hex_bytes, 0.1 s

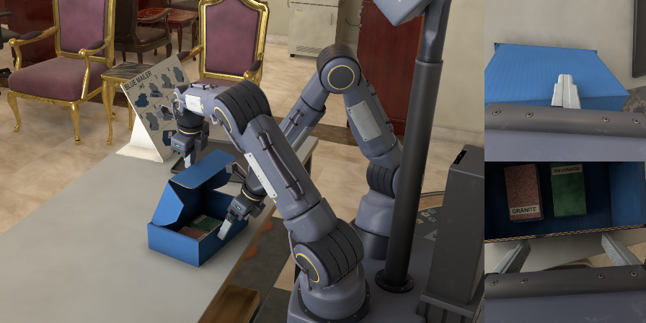R -1 886 1423, -36 91 23, 53 0 85, 110. L -124 728 1473, -5 96 29, 52 -23 83, 0. Base. Camera 945, 1 44 90, 100 -2 0

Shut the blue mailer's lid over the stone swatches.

80080080080080080000D7B67F581A8077F27FAFFA800800800
